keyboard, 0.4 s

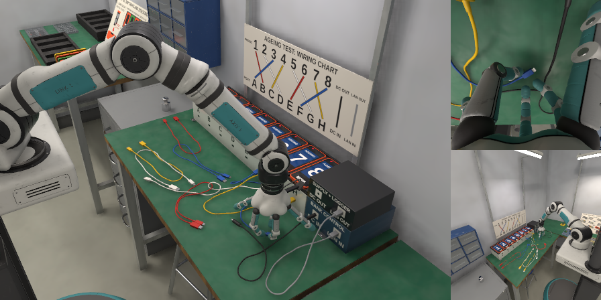R 115 834 821, 0 100 0, -40 0 -92, 28, tips 0 -22 146, 113 -37 129, 13 18 147, -13 18 146, -113 -36 129. Base. Camera 861, -1 57 82, 100 1 0

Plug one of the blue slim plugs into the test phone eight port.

> f12 w1 x1
